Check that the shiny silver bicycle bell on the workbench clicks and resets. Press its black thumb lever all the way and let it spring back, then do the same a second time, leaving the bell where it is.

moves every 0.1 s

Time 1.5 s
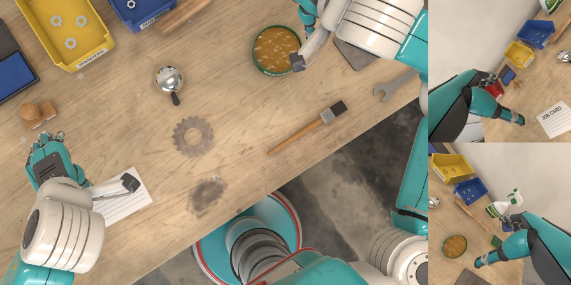C586 R527636296500600500446500584064t510492581i514569582m503570583r492570580l481569568e578632269 L458641249500600500555500416063t510508581i514431582m503430583r492430580l481431568e446628190

R501500498 L501500498
Lt505498501i500498499m500499500
R500499499 Lt524483500i501494497m500494499r500498499
R500499499 L500499499t538462491i502484491m500485497r499491497l498497498
Lt534445478i503480486m500478492r498481490l496494496
Lt509441469i503482485m500476487r497481489l493489491
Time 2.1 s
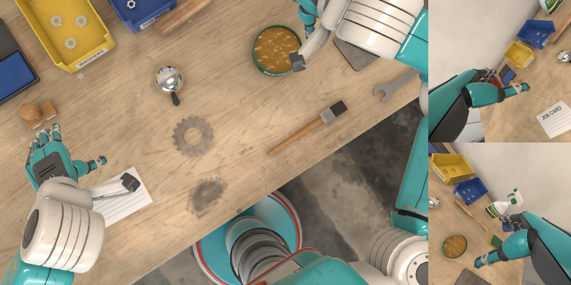C586 R527636296500600500446500584064t510492581i514569582m503570583r492570580l481569568e578632269 L458641249500600500555500416050t548476575i516417574m503416580r491421577l480429566e446628190

Lt489456474i502489490m500487491r498484488l494490490
Lt487478487m500493494r499494495l496495495
Lt492493497i499502502
Lt497504504i495517514m500515509r500508506
Lt494514508i494538520m500548511r501534513l501515509
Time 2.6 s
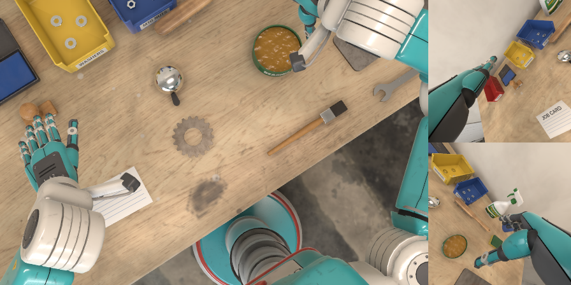C586 R527636296500600500446500584064t510492581i514569582m503570583r492570580l481569568e578632269 L458641249500600500554500416017t540434552i516410569m502404572r489408569l474421559e446628190

Lt488523507i495551515m501566489r503559498l507542506
Lt480529500i498546505m502552470r504557473l511551486
Lt482524496m502525469r504533467l509537472
Lt487517497m501505484r502509477l506514476
Lt494507497i500501500m500501495
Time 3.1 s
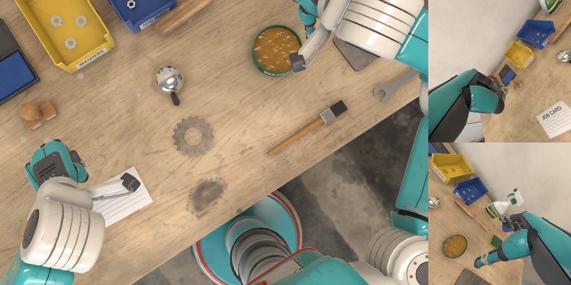C586 R527636296500600500446500584064t510492581i514569582m503570583r492570580l481569568e578632269 L458641249500600500555500416000t518467555i511466583m504471551r493473548l485475544e446628190

Lt498502499i500501500r500500496l501500496
R500500498 Lt498501499i500502499m500500499
R498501496499498500500 Lt498501499
R494504493496496501500 Ll500500499
R491508489492494502500
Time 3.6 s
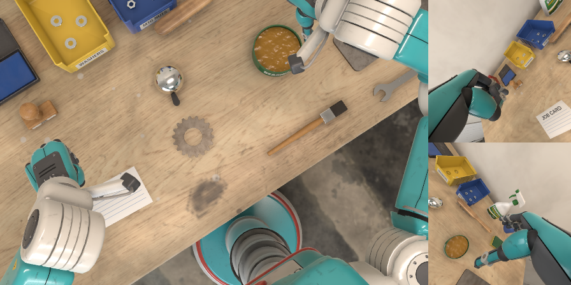C586 R525637295500600497443502582064t510492581i514569582m503570583r492570580l481569568e577633269 L458641249500600500555500416000t514470553i511468582m504471549r493473544l486475540e446628190

R487511484489491503500e496501501
R484513479486489504500e496500501
R482513475483488505500e496502501
R480514470479487506500e494502501
R479513465475487507500e495503501
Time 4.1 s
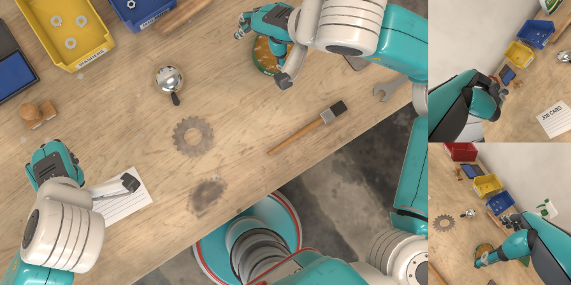C586 R516644283495595469428518566064t510492581i514569582m503570583r492570580l481569568e576633270 L458641249500600500555500416000t514470553i511468582m504471549r493473544l486475539e446628190

R480510461471488508500e492505503
R481506458467489509500e493506503
R482502458462491509500e492506502 Le500501501
R482496460459494508500e493506502
R483490464455498507500e492506502
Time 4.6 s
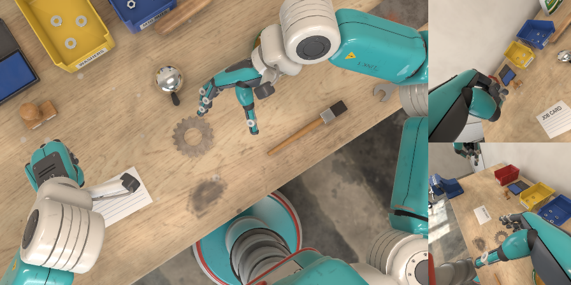C586 R506646261493557418414537534064t510492581i514569582m503570583r492570580l481569568e573636270 L458641249500600500555500416000t514470553i511468582m504471549r493473544l486475539e446628190

R483484471452502505500e491507502
R481481480450507503500e490508502
R479480492448511499500e492508501
R476477509444517495500e493505501
R473474527439522491500e492506501
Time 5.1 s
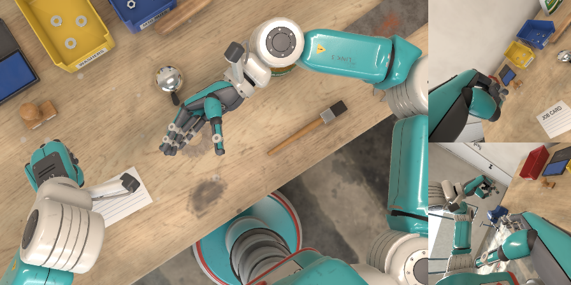C586 R495635253480478405414551507064t510492581i514569582m503570583r492570580l481569568e570639271 L458641249500600500554500416000t514470553i511468582m504471549r493473544l486475539e446628190

R472477542435524486500e492507501
R475488552432523483500e492505501
R480503556431521482500e495506500
R484519555431520481500e494507500
R489533549431517481500e494506500
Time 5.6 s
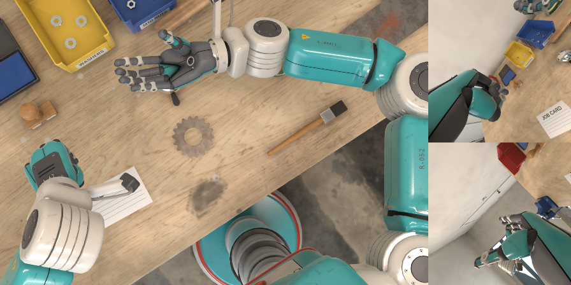C586 R481629281438422495427560468064t510492581i514569582m503570583r492570580l481569568e568643271 L458641249500600500555500416000t514470553i511468582m504471549r493473544l486475539e446628190

R493544540433515481500e493506500
R498551529435513482500e494504500
R502555517437512483500e494503501
R507555509438512483500e495504500
R513551504438513484500e495506500
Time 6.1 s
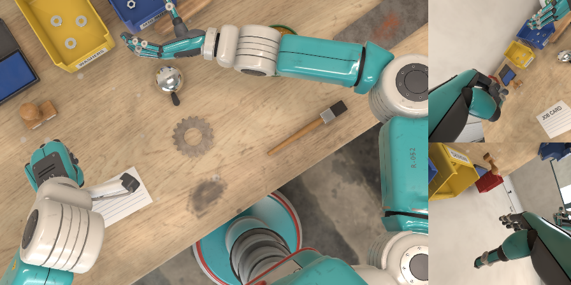C586 R479660301433505574427515433064t510492581i514569582m503570583r492570580l481569568e566645271 L458641249500600500554500416000t514470553i511468582m504471549r493473544l486475539e446628190

R518546501439515485500e498507499
R521538495442514487500
R520529489447512490500
R518521486453510492500
R515514485460507494500
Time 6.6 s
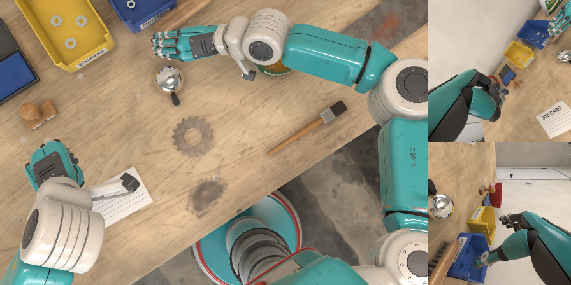C586 R489681298458582538412474460064t510492581i514569582m503570583r492570580l481569568e567649270 L458641249500600500555500416000t514470553i511468582m504471549r493473544l486475539e446628190

R512507485467505496500
R509504487474504497500
R506501490482502498500
R504500493490501499500
R502499496496500499500
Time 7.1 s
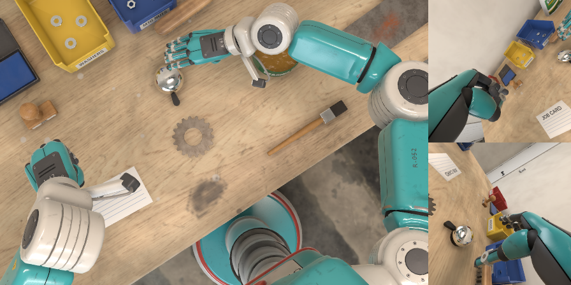C586 R494684292463593503409465479064t510492581i514569582m503570583r492570580l481569568e568651270 L458641249500600500555500416000t514470553i511468582m504471549r493473544l486475539e446628190

hold
R501499499500500500500
hold
Rt500503501i500497501m500496500r500497500l500498501 L501500499
R499500498t500505501i500495501m500490500r500490500l500496502 L504506503503501500500
R498502497m500495500r500495500l500493503 L509514508507501501500
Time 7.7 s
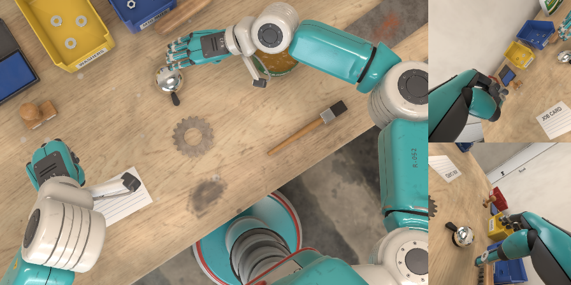C586 R494684292464593502409465479064t510494582i514568583m503568583r492568580l482567568e568651270 L459641249500600500554500416000t514470553i511468582m504471549r493473544l486475539e446629190

R496504497t500505500i500496500m500495500r500495500 L513525513510502501500
R496506497t500504500i500497500m500497500r500497500l500497501 L516533517511503501500
R495507497t500504500i500497500l500499501 L517538518512503501500
R495507497i500499500m500499500 L517539517513502501500
R496506497t500514500i500494500m500496500 L516540516512502501500
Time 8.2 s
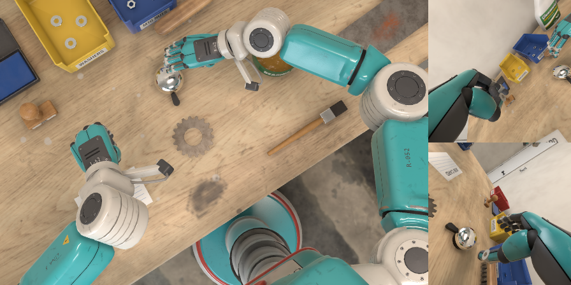C586 R491687291464593502409465479050t510501582i514561583m503560583r492560580l481562571e565653270 L467659259499598521551519416000t514470553i511468582m504471549r493473544l486475539e446640193

R496506497t500502500i500500499m500499500 L516541516512503501500
R496507497t500512499i500494500m500496499 L515541515512503501500
R496508497t500494500i500501500m500502500 L514541515512502501500e509528507
R496507497i500501500 L513541515513502501500e511528506
R497507497t500492500 L511541515513502501500
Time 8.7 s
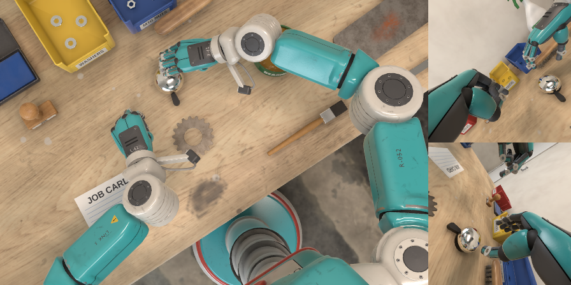C586 R488691290464593502409465479043t510505583i514558583m503559583r492560580l481561571e562655269 L474681269499591542547538420000t514470553i511468582m504471549r493473544l486475539e450655196

R498507497 L509538514512502501500
R498506498 L508534513511502501500
R498504498 L506527510510502501500
R499503498 L504520507508502501500
R500502498 L502511504505501501500
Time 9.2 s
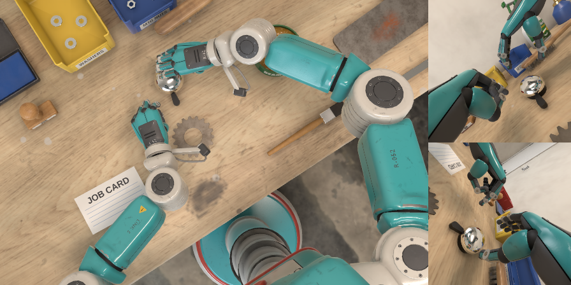C586 R487695290464593502409465479048t510502582i514560583m503560583r492560580l481561571e560657268 L478697275500582557543552426000t514470553i511468582m504471549r493473544l486475539e458669197

hold
hold
hold
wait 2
R501498497 L500498498
R501497496
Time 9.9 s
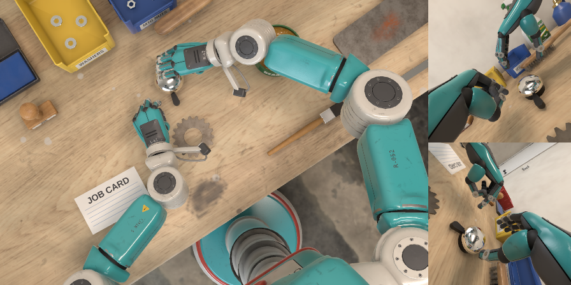C586 R487695290464593502409465479048t510502582i514560583m503560583r492560580l481561571e560657268 L478699276499580559543554427000t514470553i511468582m504471549r493473544l486475539e459669197

hold
R501499498 L501499498
hold
hold
R500504498 L500503500500501500500
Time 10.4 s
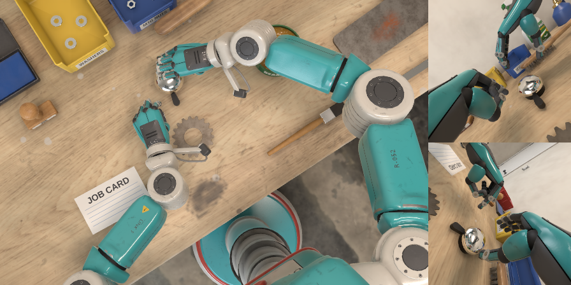C586 R487695290464593502409465479048t510502582i514560583m503560583r492560580l481561571e560657268 L478698276499580559543554427000t514470553i511468582m504471549r493473544l486475539e459669197

R499511499 L501509503
R498518499 L502513505
R497521499 L502516505e508505508
R496519498 L502516503500501500500
R496515498 L501515502
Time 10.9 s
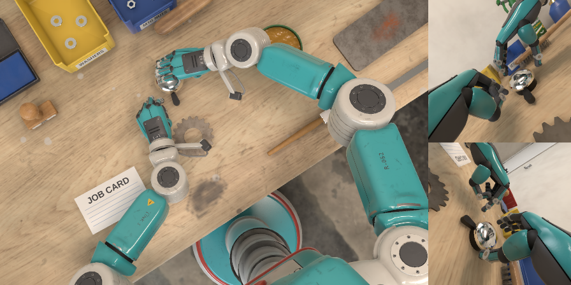C586 R485704290464593502409465479048t510502582i514560583m503560583r492560580l481561571e555662266 L479706278500581559542554427000t514470553i511468582m504471549r493473544l486475539e462672199

R497511497 L501513500500501500500
R498509497 L501511499
R499506497 L500507499
hold
R501501498i500497500m500497500
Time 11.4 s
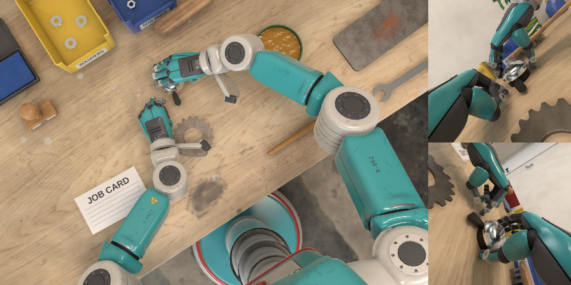C586 R484708290463593502409465479050t510502582i514562582m502562583r492560580l481561571e552665264 L479711279501581559541554426000t514470553i511468582m504471549r493473544l486475539e464674199

L501499499
Ri500496500m500496500
Ri500496501
Rm501496500
Ri500496501
Rm501495501
hold
Ri500495500
hold
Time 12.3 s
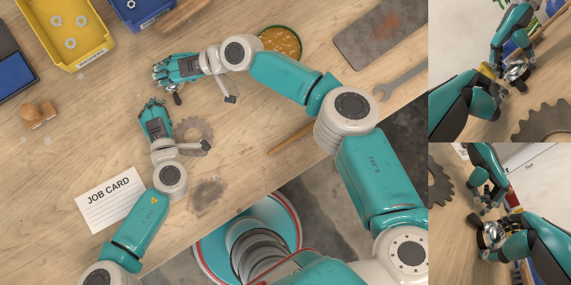C586 R484708289463593502409464479048t510502582i514560583m503560583r492560580l481561571e551665264 L479711279501581559541554426000t514470553i511468582m504471549r493473544l486475539e464674199

Rt500503500i500499500m500499500r500495500l500495501
Ri500501500m500501500 L501499500
Rt500503500r500495500l500494500
Rt500499500i499498500r500500499l500499500 L501499499
Rt501515499i499489500m500494499r500498500
Rt502530494i499481499m500489499r500496500
Rt502531493m500490499r500495500
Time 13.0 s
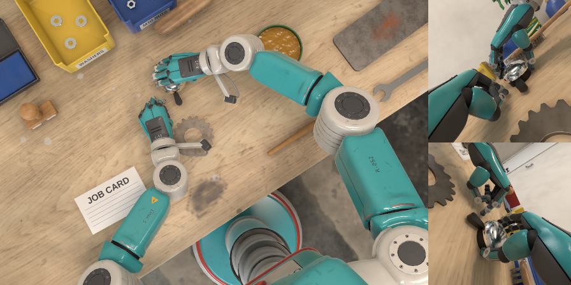C586 R484708289464593502409465479044t511506583i514560583m502561583r491557580l481556572e552665264 L479711279501581559541554426000t514470553i511468582m504471549r493473544l486475539e464674199

Rt502531491i500480498m500489499r501495500l500498500
Rt502532490i499479497m501488498r501494500
Rt502533489i499477497m501487498l500498500
R501499498t502534488i499476496m501486498
Rt502535487
R501500498t502536486i499475496r501494499 L503499499500499500500
R501502498 L510499499501494500500
R501504498 L517500498501488500500
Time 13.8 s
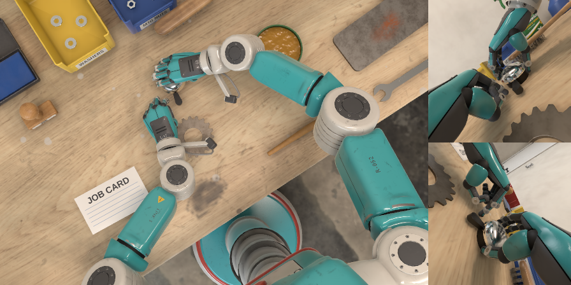C586 R484708290463593502409464479043t511507582i514560583m502561583r491556580l482554572e551665264 L481711279497580560545554429000t514470553i511468582m504471549r493473544l486475539e466675200

R501505498 L517500499500487500500
R501505498 L514500501499489500500
L512500503500491500500i500498501
Rt502536486i499474495m501484498r501493500 L511500504500492500500i500502500
R501505498 L509499504500492500500
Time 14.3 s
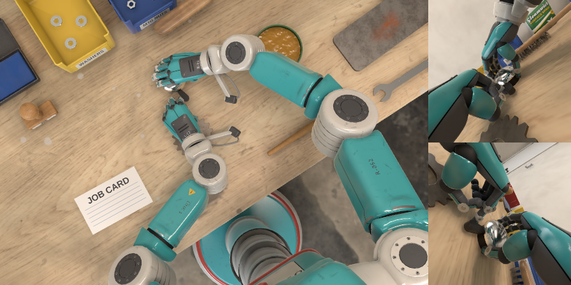C586 R484709290463593502409464479043t510508582i514560583m502561582r491557580l482554572e550665263 L487711280487580558557554438000t514470553i511466583m504471549r493473544l486475539e475679204

L508499505500493500500i500502499
L508500505500494500500i501503499e513498511
L508500505500494500500
L507499505500494500500
L506499504500495500500
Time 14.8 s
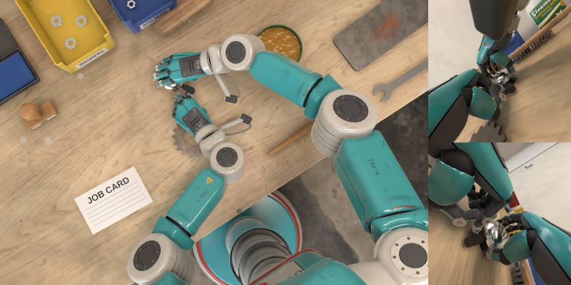C586 R484709290463593502409464479043t505507582i515559582m503561582r491558580l482554572e550665263 L491711282479581555565554446000t514470553i511468582m504471549r493473544l486475539e482679209

Rt509537486i498476496 L505499504501496500500
L504499504501496500500i500502499
Rt512537486 L504499504500496500500e508494510
L504499504500497500500e506493510
Li500502499
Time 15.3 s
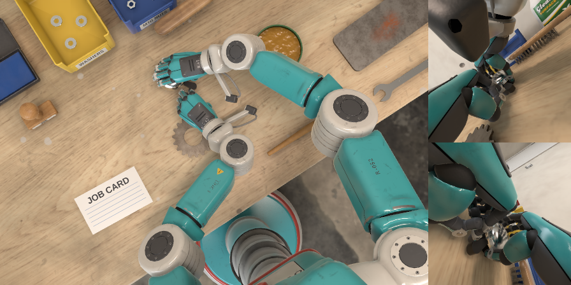C586 R484709290463593502409464479043t504507582i515558582m503561582r491558580l482554572e550665263 L492711284475581554568554451000t514471553i511469582m504471549r493473544l486475539e487677213

Rt514537485m499485498r501492499
hold
Rt515538485
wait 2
Rt514538484r500492499 L497499496501507500500
L493499490501512500500
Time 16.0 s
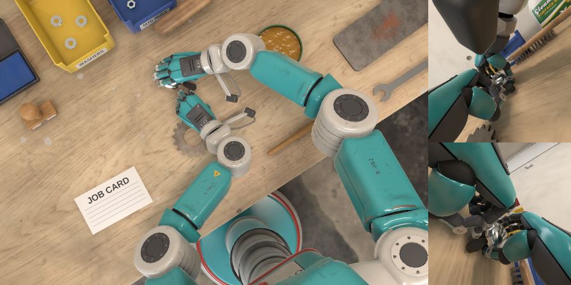C586 R484709290463593502409464478042t509507582i515558582m502561582r491558580l482554572e550665263 L491711283478580555566554448000t514471553i511469582m504471549r493473544l486475539e485677212

L489499488500514500500i500502499
L487499489500515500500
Rt509537485i498476496r501492500 L485499491500515500500
L483500493500515500500
Rt505536486 L483500496500515500500
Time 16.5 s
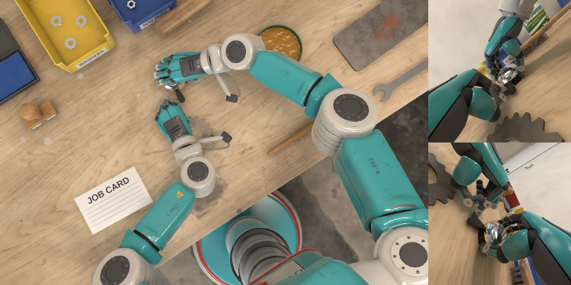C586 R484709290463593502409464478042t516508582i513559582m501560582r490556580l482554572e550665263 L484711279493580559550554432000t514471553i512471581m504471549r493473544l486475539e470676204

L483499498500513500500
Rt499535486r502493499 L488499499500509500500i500499500
L494499500
Rt497535487r503493499 L505500500500497500500
L513500499500490500500e512504509
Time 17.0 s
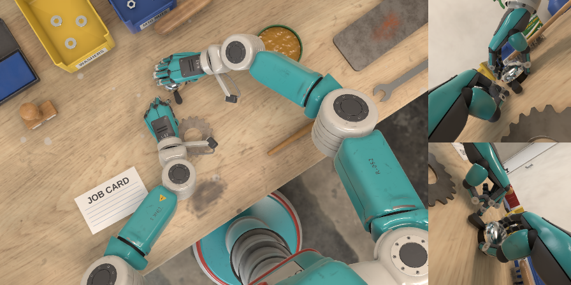C586 R484709290463593502409464479041t517509582i512559582m501560582r490556580l482554572e550665263 L482711279497580559545554429000t514471553i512471581m504471549r493473544l486475539e465674201

Rt496535487 L516500499500488499500
L514499501500489500500
Rt495535486m502485498 L512499502500490500500
L511499503500490500500
L510500504500491500500
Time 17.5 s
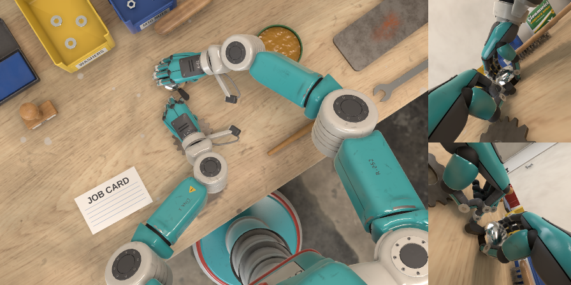C586 R484709290463593502409464479042t514508582i512559582m501560582r491557580l482554572e550665263 L488711280485581557558554439000t514471553i512470582m504471549r493473544l486475539e474677206

Rt495535486i501475496m503485498 L509500505500492500500i500499500
L508499505501493500500
L508499505501494500500i500499500
L507499505500494500500i500499500
Rt506536487i499478496r502491500 L506499505500494500500
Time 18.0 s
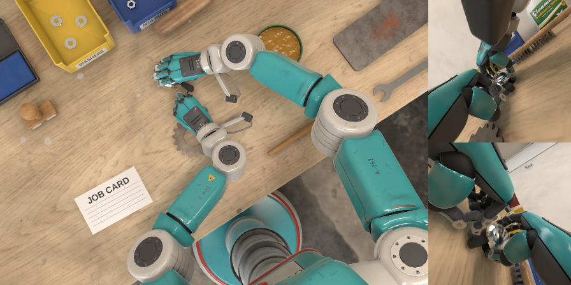C586 R484709290463593502409464479042t502508581i515557582m504561582r491559580l482554572e550665263 L491711283478580555565554447000t514471553i512469582m504471549r493473544l486475539e482678210

L505499505500495500500
Rt511536487 L504499504500496500500
L503499504500496500500
Rt512536487i498479497m499484498 L502499503500497500500
Rt513537487r501491499 L501499502501498500500
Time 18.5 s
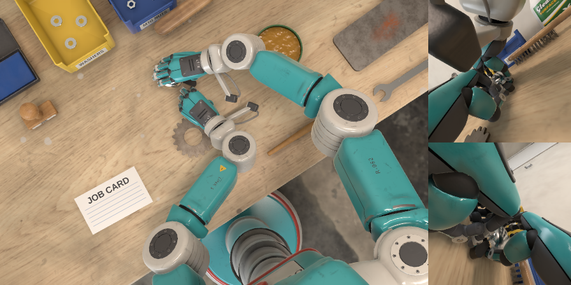C586 R484709290462593502409463479042t503507581i515557582m504561582r492560580l482554572e550665263 L493711285474581553569554452000t514471553i512470582m504471549r493473544l486475539e488677213

hold
Rt514537486
hold
hold
Rt512538482i498477494m500480497r501489499l500495500 L496500494500507500500i500498500
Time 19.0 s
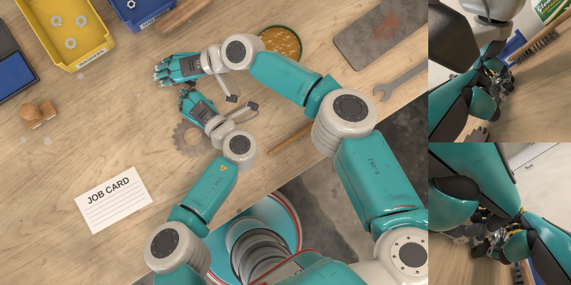C586 R484709290463593502409464478038t506509582i515554583m503560582r491560580l482554572e550665263 L492711285474580554569554452000t514471553i512469582m504471549r493473544l486475539e489677214

L492500488500513500500
L488499486500515500500i500497500
Rt508536483i498482495r501488499 L486499488500515500500
Rt504534484i498481495r501488499l501498500 L484500491500515500500i500499500e469493486
L483500493500515500500
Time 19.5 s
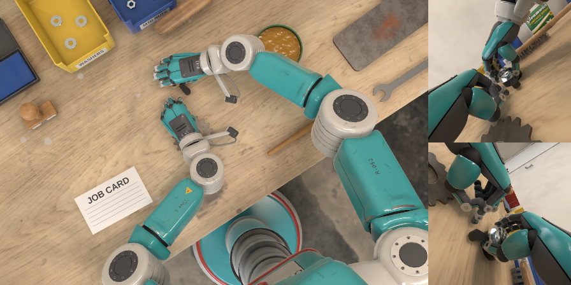C586 R484709290462593502409464478033t516513581i515552582m502558582r491557579l481549572e550665263 L486711280490580559554554435000t514471553i512469582m504471549r493473544l486475539e473677205

Rt500533485i498480494l502498500 L483499495500514500500i499500500
L486499497500512500500i500501500
Rt498534485 L492499499500507500500i500499500
L497500499
hold
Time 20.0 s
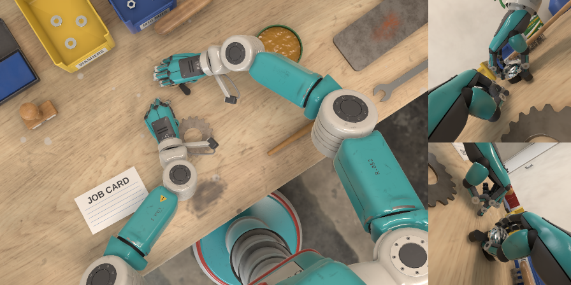C586 R484709289463593502409464479033t516512582i514552582m502558582r491557579l482549572e550665263 L481711279498580559544554428000t514471553i512470582m504471549r493473544l486475539e465674201

Rt498534484r502489499l502499500 Li499500500
Li499500500
Rt496534484 Li500499500
L501500500
L501500501
Li500500501
Rt495534485i499481495l502500500
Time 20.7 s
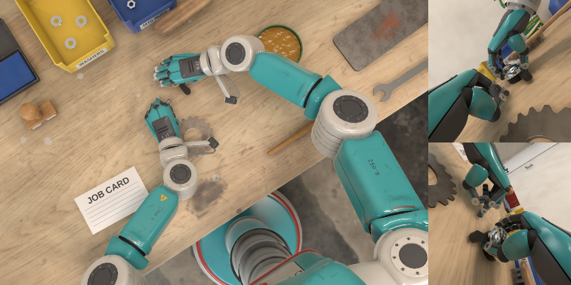C586 R484709289463593502409464479033t515512582i514552582m502558582r492557579l482549572e550665263 L481711279498580559544554428000t514471553i512470582m504471549r493473544l486475539e466674202

Li500499500
Li500498501
R501503499500501499500t494531487i500483496m502483498r501489499l501500500 L499495497i500499500
R501502499500502499500t493529489i500485497m502484498r501490499 L498486494
R500501497500504499500t494528490i500486497m502485498 L497478489i499500500
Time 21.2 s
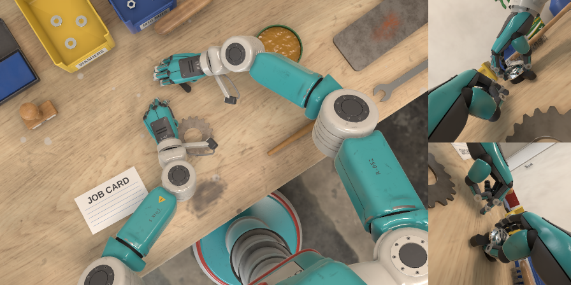C586 R484709289463593502409464480033t510511582i513550582m502558583r492558579l483551572e551665263 L480708278498581559544554428000t514471553i512469582m504471549r493473544l486475539e464673201

R499500495500508499500t496527491i500489498l501500500 L496474484
R499500494500511499500t499527491i500492498m501487498r501490500 L495473481e481485487
R498500493500512499500t502527492l499500500 L493473479
R497500493500513499500t504527492i499495499r501491500 L492476478
R496500492500513500500t505526492e498482509 L493478478
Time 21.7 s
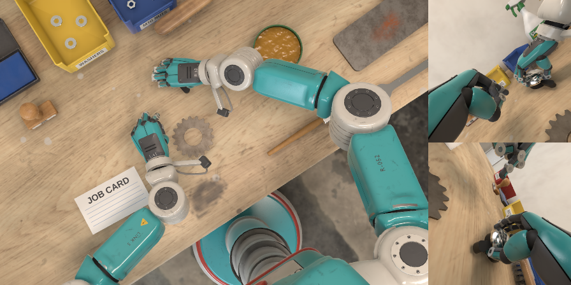C586 R483709288465593509406465497032t505510582i514547582m503557583r493558580l482552572e556663265 L477695269498581559544554428000t514470553i511468582m504471549r493473544l486475539e454666193

R495500490500511500500t506526492l500499500 L494481480
R496500491499510500500 L494485482
R500500497500507500500t504523493m500490499r500491499l500498500 L495490487
R503499500500504500500t501512497i500502500m499494499l501497500 L499495493
hold
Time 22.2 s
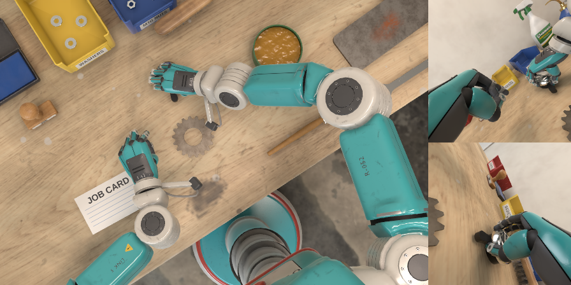C586 R481709286466593514407464511026t509514582i513545582m504554583r492558580l481552572e551651269 L474688261498580559544554428000t514470553i511468582m504471549r493473544l486475539e450662186

Rt500514497i500501500m499493499r501490499l501497500
Rt500517496i500498500m499492499r501490499
Rt501519495i500492499
Rt501515496i500494499m500495499r501493500l501498500
Rt500505499i500500499m500498500r500498500l500499500
